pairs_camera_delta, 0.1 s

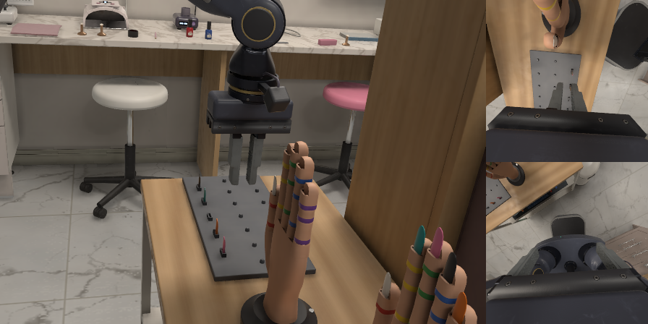R -206 -125 353, -9 91 41, -18 39 -90, 110. L 0 19 795, -9 91 40, -96 2 -26, 15. Camera 493, 9 -91 -41

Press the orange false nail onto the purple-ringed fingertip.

R: position x=+0 y=+0 z=+0 rotation rx=+0.0 ry=+0.0 rz=-0.1 | L: position x=-21 y=+22 z=+43 rotation rx=+0.1 ry=+0.0 rz=+0.0
